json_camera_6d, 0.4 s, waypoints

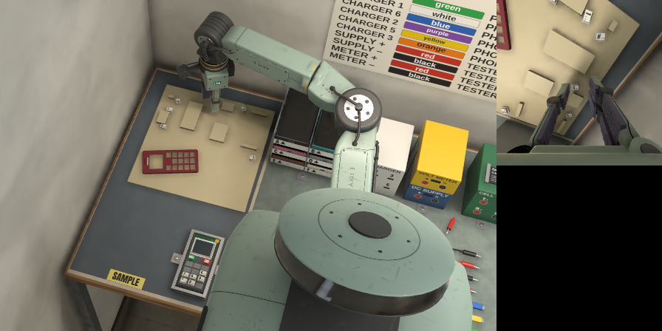R -86 -163 1815, -5 51 86, -23 -84 48, 33. Base. Camera 1525, 5 -51 -86
{"arm": {"position": [-0.086, -0.163, 1.815], "rotation": [-0.972, 0.171, -0.161, -0.228, -0.845, 0.484], "gripper": 0.033}, "base": [0.000, 0.000, 0.000]}

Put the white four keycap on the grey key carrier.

{"arm": {"position": [-0.087, -0.156, 1.831], "rotation": [-0.974, 0.164, -0.158, -0.221, -0.846, 0.485], "gripper": 0.033}, "base": [0.000, 0.000, 0.000]}
